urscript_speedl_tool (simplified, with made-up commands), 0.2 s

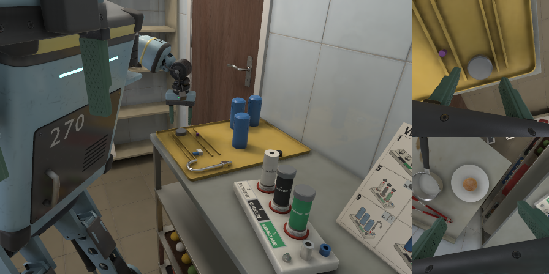R -120 104 222, 0 100 0, 30 0 95, 110. L -84 472 1097, 0 100 0, -100 0 8, 60. Base. Camera 536, 2 44 90, 100 -4 0

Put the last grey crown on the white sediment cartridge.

right: speedl(in_tool([0.000, 0.000, 0.000, 0.00, 0.00, 0.00]), a=5)
right: rq_move(0)
left: speedl(in_tool([-0.002, -0.004, 0.042, 0.00, 0.00, 0.00]), a=5)
left: rq_move(115)
set_base([0.000, 0.000, 0.00])
